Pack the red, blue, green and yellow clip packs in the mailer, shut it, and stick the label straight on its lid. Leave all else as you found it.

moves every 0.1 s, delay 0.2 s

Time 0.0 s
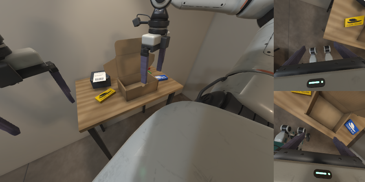C540 R519558345500600500562500579128e589497318 L433560292500600500562500579128e412504221 E448541

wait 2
R500501500500501501500
R500501499499502502500
R500502499498502503500
R500503498497503504500e506513504
R499504497496504505500
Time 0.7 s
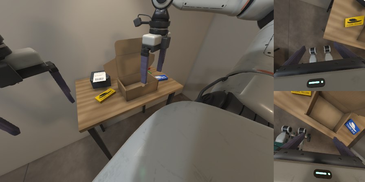C540 R519558344498600499563502578128e590498318 L433560292500600500562500579128e412504221 E448541

R498506497495505505500e508518505
R496506496494505506500e507522507
R493507494493505507500e507525508
R491507492493505507500e506527509
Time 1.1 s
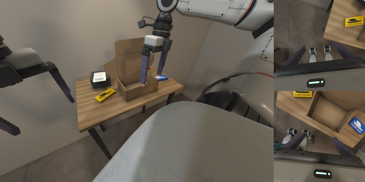C540 R518560343490599493567512573128e594505320 L433560292500600500562500579128e412504221 E448541

R488507491492504507500e503528511
R485506490491503507500e500530513
R482505487491502507500e497531514
R478504485491501507500e493530515
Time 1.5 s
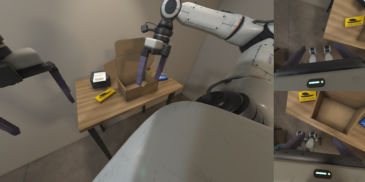C540 R513564339476595481570531565128e596520325 L433560292500600500562500579128e412504221 E448541

R476503483491499506500e487529518
R474501481492498504500e481527521
R473498479493497503500e477521520
R472496477493495503500e474518520
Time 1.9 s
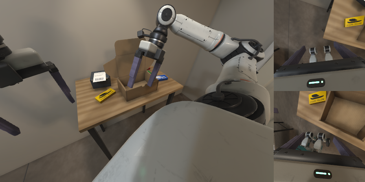C540 R502565332468589468566545560128e590533333 L433560292500600500562500579128e412504221 E448541

R473494476495494502500e470512520 Le500500500
R474492475497494500500e467505519
R475490474499493498500e464498518 Le500498500
R478491474501493497500e464493516 Le501499500
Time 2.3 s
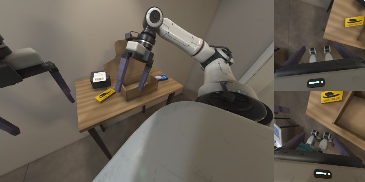C540 R490563321470586459560551562128e577539342 L433560292500600500562500579128e412505221 E448541

R481490476503494496500e465488512
R485490477504494496500e466482509
R487491479506495495500e468480507
R490492482508496495500e471474503
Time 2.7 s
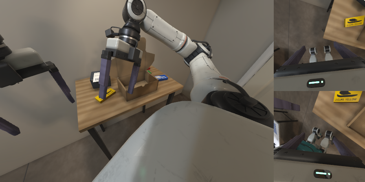C540 R482558310479589460557544570128e561533348 L433559292500600500562500579128e412504221 E448541

R492493484509497495500e474472500
R494494487510498495500e476471497
R496495490510499495500e479472495
R498495493510500495500e482473493
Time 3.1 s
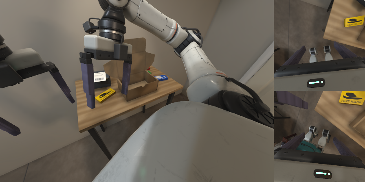C540 R478555304488595470556531577128e551524349 L433560292500600500562500579128e412504221 E448541

R498495495510501496500e485474492
R499495496510502496500e488475491
R500496498509502497500e491477491
R500497500508502498500e493482492
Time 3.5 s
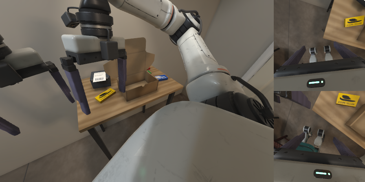C540 R477553301496599488559512580128e541509345 L433559292500600500562500579128e412504221 E448541

R500498500506502498500e495484492
R501498500505501498500
R500498500504501499500
R500499500
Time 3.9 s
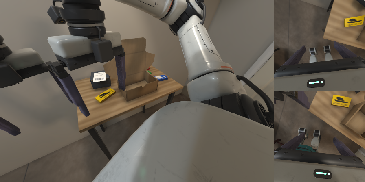C540 R477552300499600497561503579128e539503342 L433560292500600500562500579128e412504221 E448541

hold
hold
R500500500 L504497501500500500460
L510494503500500500460
L519489505500500500460
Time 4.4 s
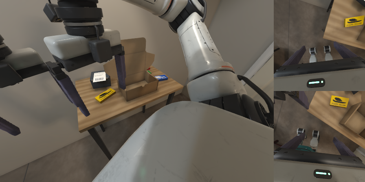C540 R477551301500600500562500579128e538501341 L433560292500600500562500579128e412504221 E448541

L525484507
L528482508500500500467
L528483508
L521488506
